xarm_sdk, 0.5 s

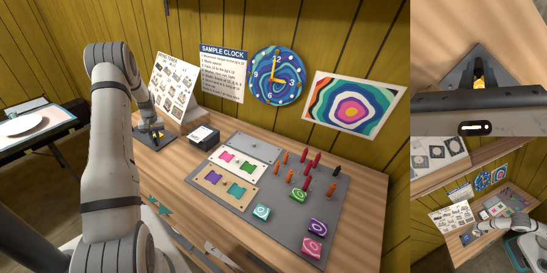R 353 542 51, 0 -1 -100, -89 45 0, 16. Camera 114 -206 660, 46 63 -63, 79 -61 -4
arm.set_servo_cartesian([352.5, 542.0, 51.0, -179.9, -0.3, -116.7])
arm.set_gripper_position(122)

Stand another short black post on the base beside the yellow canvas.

arm.set_servo_cartesian([352.6, 541.8, 33.0, -180.0, -0.4, -116.7])
arm.set_gripper_position(0)
